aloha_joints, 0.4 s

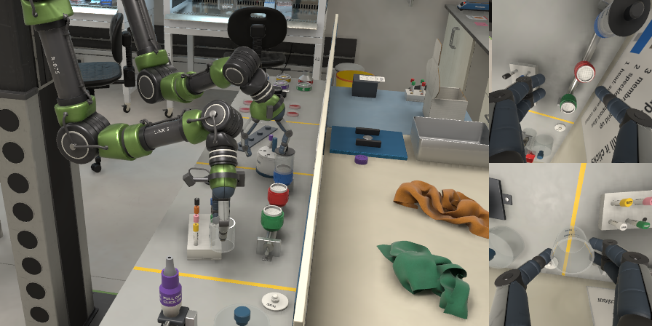R joints 4 4 107 -38 -94 -118, 496 -319 970, 0 -1 -100, -27 96 -1, 49, tips 0 -32 145, 12 34 147, -12 34 147. L joints -33 17 100 -29 -89 -137, 546 -16 1030, 0 0 -100, 96 29 0, 73, tips 0 46 146, 12 -45 147, -12 -45 147. Torso joints 737. Base. Camera 707 -1334 1622, -14 89 -43, 98 18 3
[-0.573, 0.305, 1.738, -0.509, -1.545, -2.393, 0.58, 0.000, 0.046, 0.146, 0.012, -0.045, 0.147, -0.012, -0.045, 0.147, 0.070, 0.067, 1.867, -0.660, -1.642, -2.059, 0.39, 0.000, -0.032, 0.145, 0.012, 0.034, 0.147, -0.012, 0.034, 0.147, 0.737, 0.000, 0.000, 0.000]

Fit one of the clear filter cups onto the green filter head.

[-0.388, 0.103, 1.987, -0.483, -1.569, -2.452, 0.58, 0.000, 0.046, 0.146, 0.012, -0.045, 0.147, -0.012, -0.044, 0.147, -0.119, 0.228, 1.739, -0.667, -1.694, -2.037, 0.27, 0.000, -0.008, 0.138, 0.012, 0.013, 0.142, -0.012, 0.013, 0.142, 0.737, 0.000, 0.000, 0.000]
